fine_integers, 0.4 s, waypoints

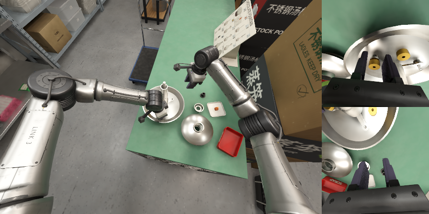R 621 -124 189, -4 19 -98, 98 20 0, 33. L 483 19 89, 9 -17 -98, 87 49 0, 34. Base. Camera 221 4 716, 43 3 -90, 6 -100 0
62140,-12425,18881,-18852,-23186,-1842,3300,48340,1852,8947,15077,25607,-1466,3358,0,0,0

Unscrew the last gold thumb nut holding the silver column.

62151,-12443,18871,-18748,-23237,-1803,3300,48254,1885,8965,15048,25627,-1456,0,-1,-1,7
